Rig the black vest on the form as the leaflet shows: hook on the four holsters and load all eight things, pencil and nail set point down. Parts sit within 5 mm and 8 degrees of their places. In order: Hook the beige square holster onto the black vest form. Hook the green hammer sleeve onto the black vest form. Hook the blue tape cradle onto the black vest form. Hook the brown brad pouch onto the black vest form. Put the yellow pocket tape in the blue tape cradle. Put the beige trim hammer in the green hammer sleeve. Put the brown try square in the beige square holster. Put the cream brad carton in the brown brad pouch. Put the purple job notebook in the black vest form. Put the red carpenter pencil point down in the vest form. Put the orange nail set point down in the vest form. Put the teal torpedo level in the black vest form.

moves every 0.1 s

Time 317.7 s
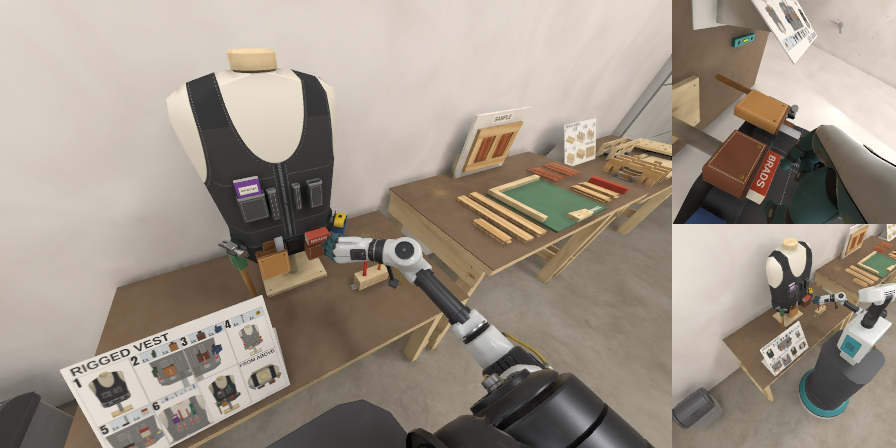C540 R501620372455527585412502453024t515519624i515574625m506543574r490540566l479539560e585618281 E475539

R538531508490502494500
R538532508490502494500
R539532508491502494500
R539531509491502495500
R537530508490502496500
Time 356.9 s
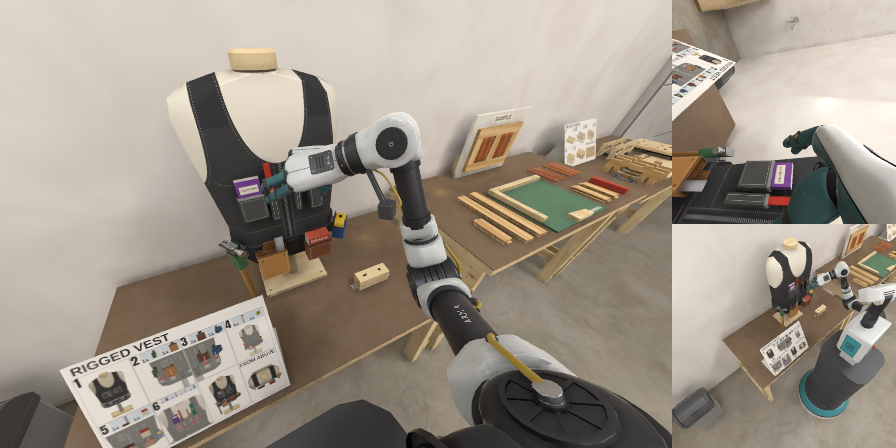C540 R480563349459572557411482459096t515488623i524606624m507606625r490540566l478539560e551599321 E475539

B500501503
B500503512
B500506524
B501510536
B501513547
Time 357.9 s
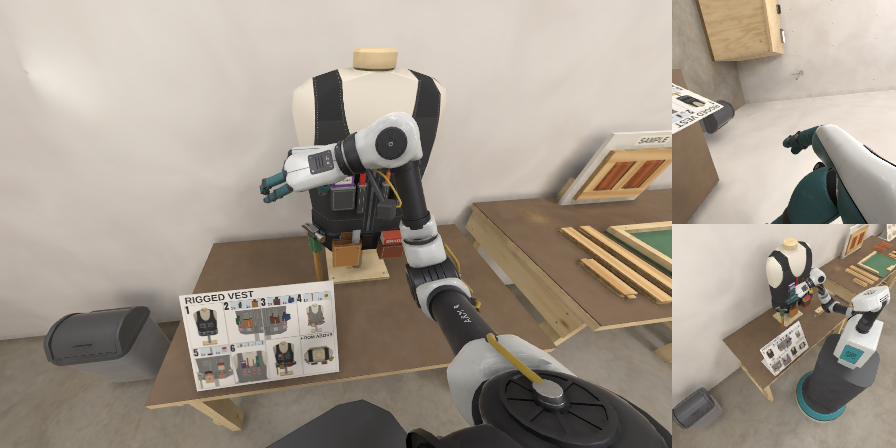C540 R480563349459572557411482459096t515488623i524606624m507606625r490540566l478539560e555598320 E475539

B500520575
B500519572
B500518567
B501516559
B501514550
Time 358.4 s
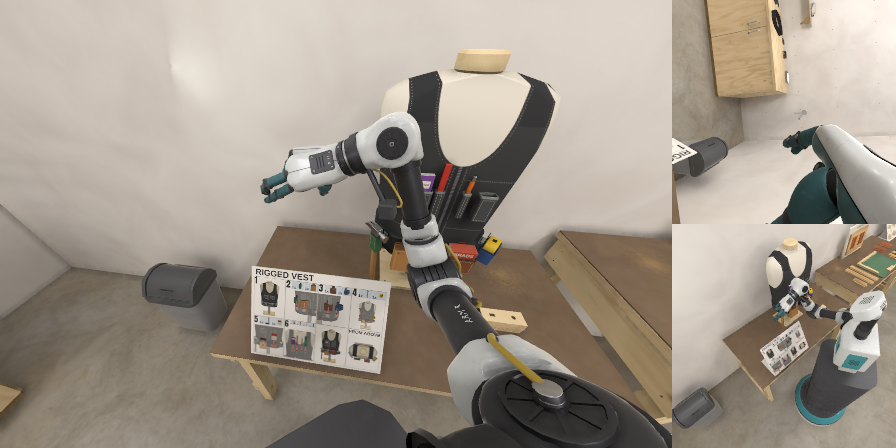C540 R480563349459572557411482459096t515488623i524606624m507606625r490540566l478539560e555598320 E475539

B500511540
B500507528
B500504516
B501501507
B504499510
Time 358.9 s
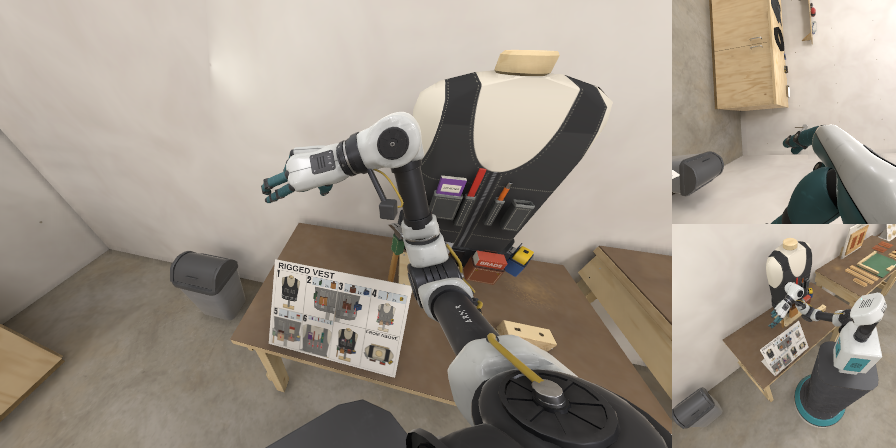C540 R481562349459572557411482459096t515488623i524606624m507606625r490540566l478539560e553598321 E475539

B509498522
B513498535
B518498546
B522498556
B524497565
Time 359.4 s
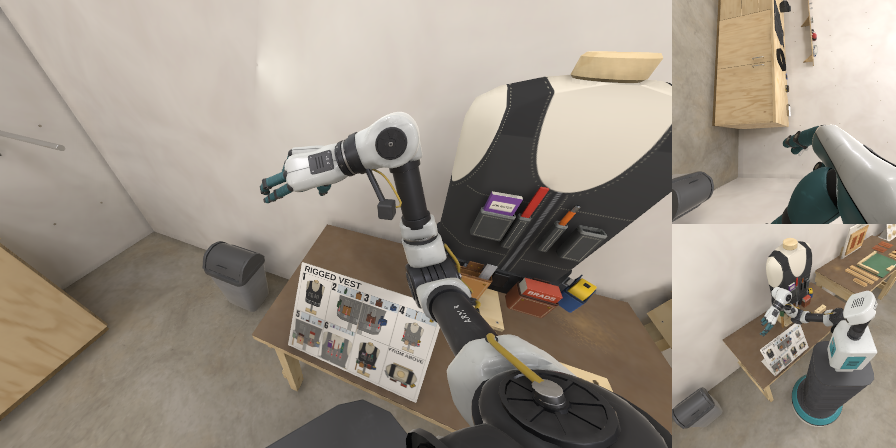C540 R480563349459571557411482459096t515488623i524606624m507606625r490540566l478539560e553599319 E475539

B526497571
B528497575
B528497574
B528497575
B527498572
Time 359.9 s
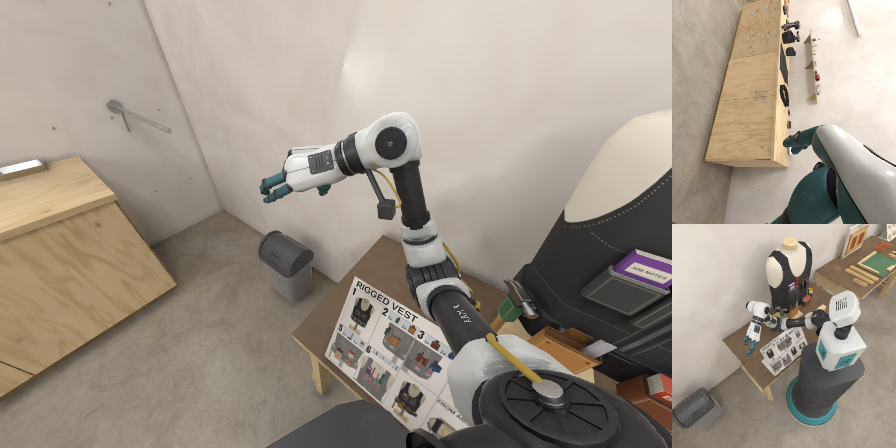C540 R480563349459572557411482459096t515488623i524606624m507606625r490540566l478539560e554598318 E475539

B525498566
B522497558
B518497548
B514498536
B509499525
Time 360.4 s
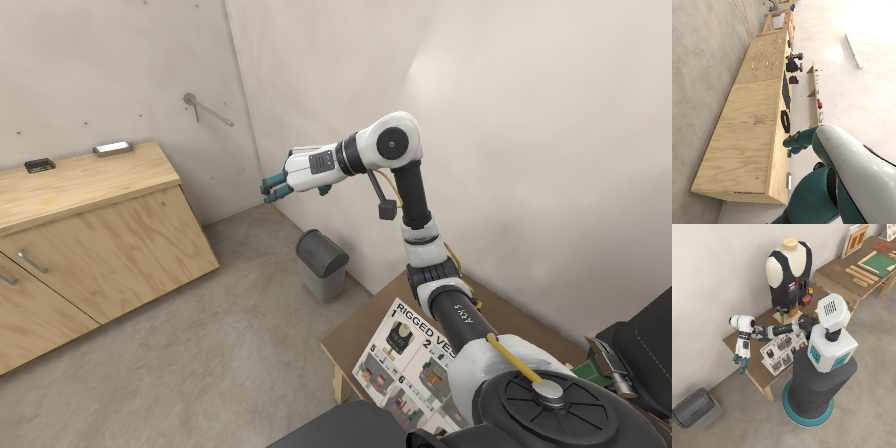C540 R480563349459572557411482459096t515488623i524606624m507606625r490540566l478539560e553598319 E475539

B504500513
hold
hold
hold
hold
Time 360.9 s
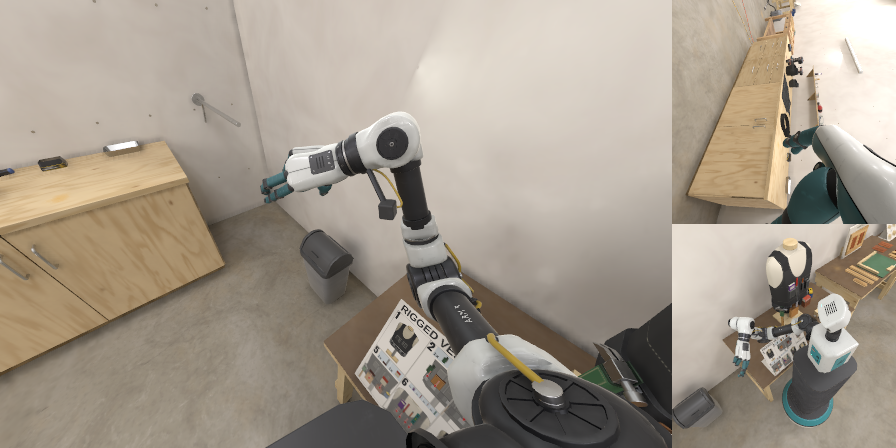C540 R480562349459571557411482459096t515488623i524606624m507606625r490540566l478539560e551598321 E475539

hold
hold
hold
hold
hold
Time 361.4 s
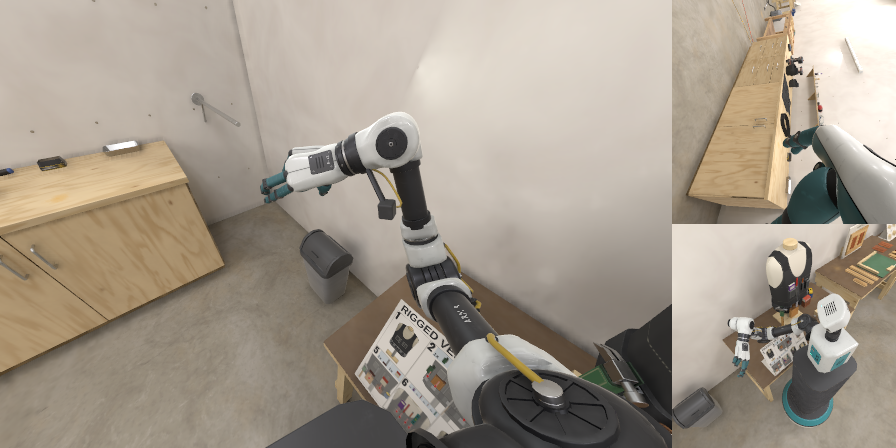C540 R480563349459572557411482459096t515488623i524606624m507606625r490540566l478539560e551599321 E475539

E489500
E465500
E432500
E399500
E375500
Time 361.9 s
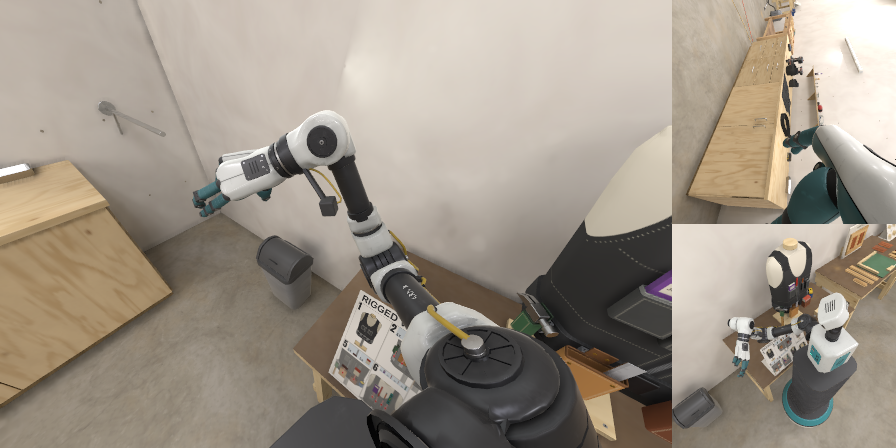C540 R444563337444572542427482434096t515488623i524606624m507606625r490540566l478539560e521599332 E457539

E365500
E371500
E390500
E421500
hold
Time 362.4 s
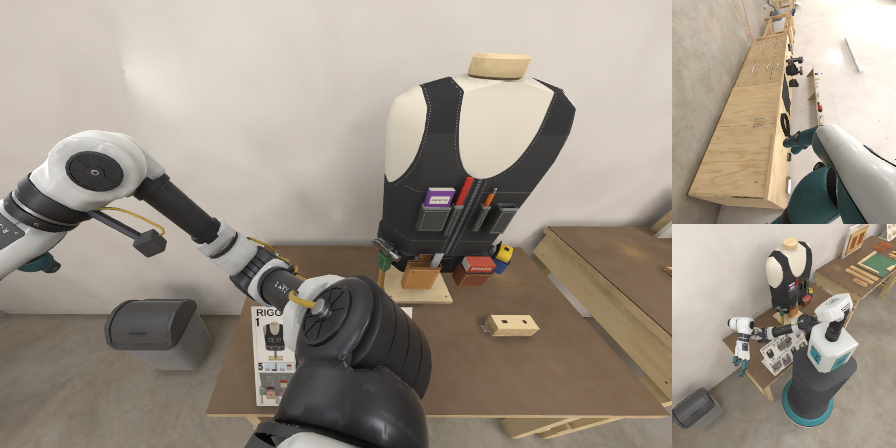C540 R392563285430572502478482404096t515488623i524606624m507606625r490540566l478539560e458599324 E422539

hold
hold
hold
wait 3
R504507505500500496500t500514501i500491501m500491500
R507517513500500492500t500516501i500488501m500488500
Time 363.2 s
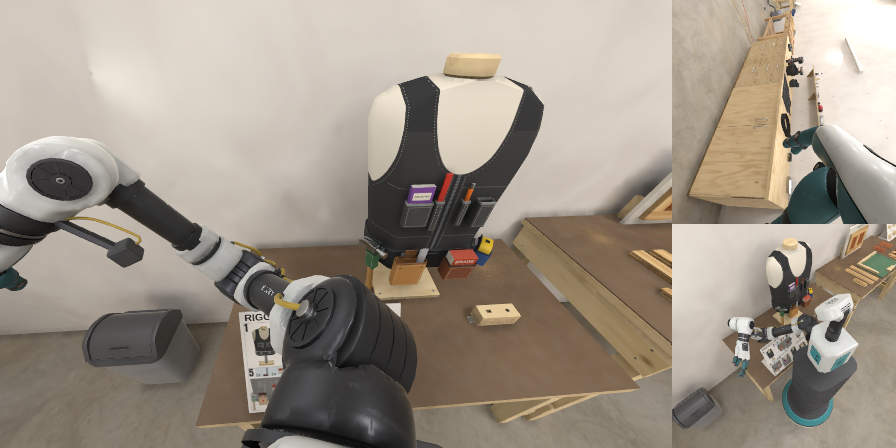C540 R391564281432573499482482403096t515492624i524603625m506603626r490540566l478539560e455599323 E420539

R511527521499500488500t500514501i500487501m500489500
R514533525499500486500t500511500i500489500m500488500
R516537528499500484500t500507500i500490500m500489500
R516539529499501483500t500503500i500502500m500500499
R517540530498501483500t500508500i500499500m500499500r500500499l501500499
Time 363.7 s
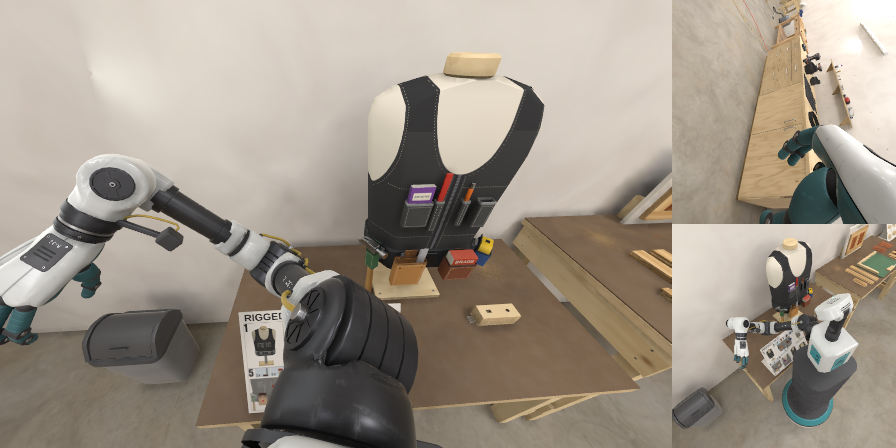C540 R398583295452588498477485404062t515509624i524586626m506586625r490540566l478539560e470601333 E420539

R518540530498501483500t500501500m500498500r499500500l501500500
R518540530498502483500t500504500i500494500m500494500r500500499l500500499
R518540530498503483500t500497500i500497500m500497500r500500501l500500501
R519540530498503484500
R520540530498503484500
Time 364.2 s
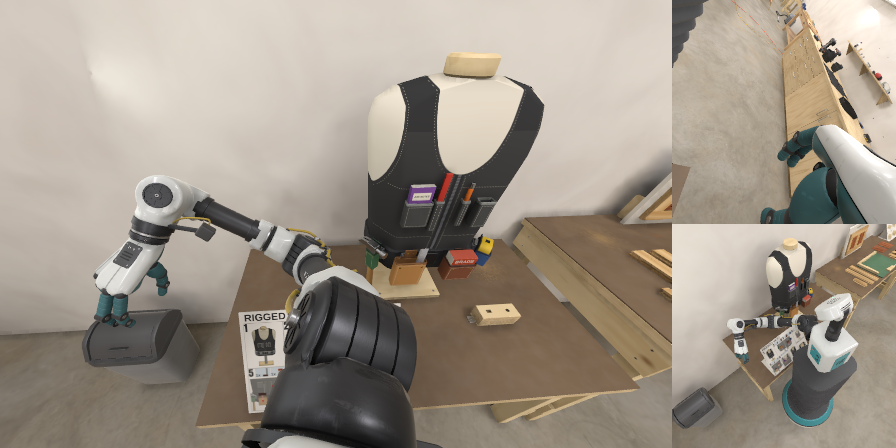C540 R408605311480598495470489405057t515511625i524583626m506583625r490540566l479539560e486601339 E420539

R521540529498504485500
R521540529498504486500
R523540529498504487500l500500499
R524539528498503488500
R526539527498503489500
